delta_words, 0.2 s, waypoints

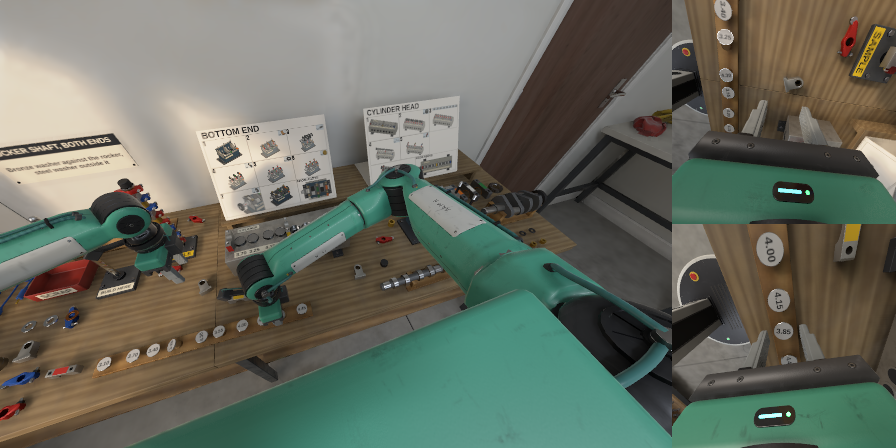R -163 634 223, -1 100 0, -30 0 95, 45. L -407 521 294, 0 100 0, -30 0 95, 48. Base. Camera 1479, 0 76 65, 100 0 0

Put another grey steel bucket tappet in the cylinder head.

R right 0 L left 41 down 8 near 31 tipaway 0 B500500500
